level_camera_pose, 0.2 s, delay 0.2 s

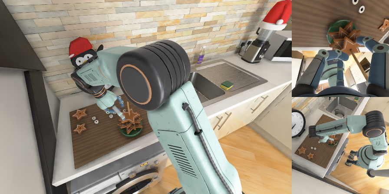R -147 488 406, 34 94 5, 92 -34 21, 60, tips 0 13 123, 44 25 146, -44 25 146. Base. Camera 1539, 0 68 74, 100 0 0
R463622351534594505592466521060t500500500i500500500m500500500 B500500500

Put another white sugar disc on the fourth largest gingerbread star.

R448628362542590512580457541060t500500501i501500500
